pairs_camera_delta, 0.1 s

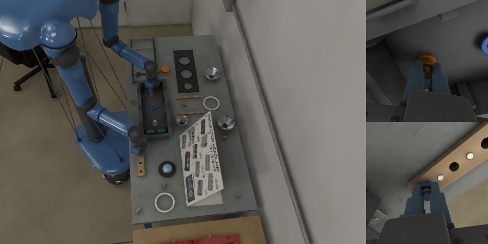R -240 171 1681, -5 51 86, -38 78 -49, 13. L -193 -194 1896, -7 52 85, -38 78 -50, 13. Base. Camera 1587, 6 -51 -86

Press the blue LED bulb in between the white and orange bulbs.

R: position x=+0 y=+0 z=+1 grip=-13 | L: position x=+0 y=-1 z=+1 grip=+15 | base forward=+0 left=+0 turn_left=+0.0
